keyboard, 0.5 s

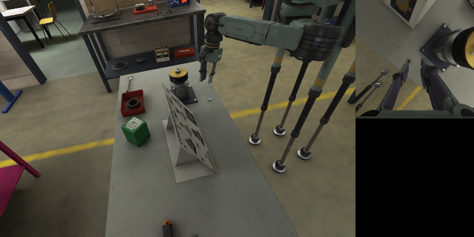R 83 502 786, -17 98 -8, -78 -8 61, 29. Base. Camera 638, -8 69 72, 99 11 0

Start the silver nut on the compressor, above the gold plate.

> d13 f77 s4 i5 q17 l6
